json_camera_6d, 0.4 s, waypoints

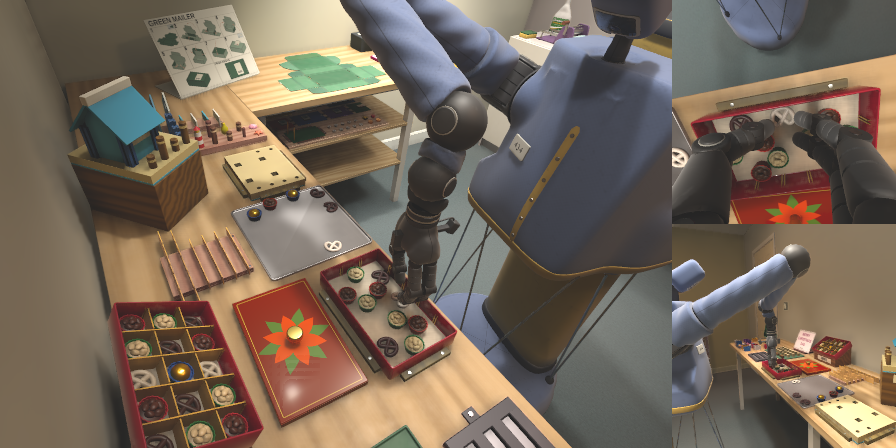R 143 125 810, -5 76 65, 29 63 -72, 23, tips 0 -24 177, 15 22 178, -15 23 178. Base. Camera 674, 5 -76 -65
{"arm": {"position": [0.143, 0.125, 0.810], "rotation": [0.957, -0.148, 0.250, 0.285, 0.633, -0.720], "gripper": 0.023, "thumb": [0.000, -0.024, 0.177], "index": [0.015, 0.022, 0.178], "middle": [-0.015, 0.023, 0.178]}, "base": [0.000, 0.000, 0.000]}

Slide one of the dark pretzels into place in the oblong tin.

{"arm": {"position": [0.140, 0.129, 0.760], "rotation": [0.957, -0.149, 0.248, 0.289, 0.501, -0.816], "gripper": 0.023, "thumb": [0.000, -0.024, 0.177], "index": [0.015, 0.022, 0.178], "middle": [-0.015, 0.022, 0.178]}, "base": [0.000, 0.000, 0.000]}
